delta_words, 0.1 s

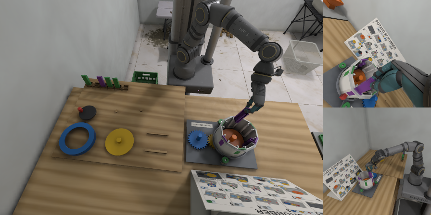R 350 550 337, -12 99 -1, -12 -3 -99, 0, tips 12 33 105, 20 45 105, 5 46 105. Base. Camera 1621, 0 85 53, 100 0 0

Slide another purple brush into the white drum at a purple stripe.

R left 7 down 3 near 1 cw 1 tipright 3t502519492i498491496m499491495
